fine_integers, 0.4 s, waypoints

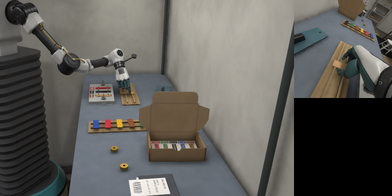R 336 -625 37, 14 -23 -96, -80 -60 3, 22, tips 15 21 124, 15 72 125, 6 44 74, -10 40 66, -22 39 59. Base. Camera -1078 -1493 652, 82 43 -37, 48 -88 3
33623,-62540,3653,26681,-13182,3525,2182,1513,2103,12391,1545,7209,12497,627,4360,7381,-1001,4014,6597,-2154,3921,5911,0,0,0

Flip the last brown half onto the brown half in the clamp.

33722,-62479,2203,26850,-13221,3099,2285,1521,2038,12400,1537,7280,12501,625,4367,7412,-1006,4019,6631,-2086,3910,5840,3,-2,1
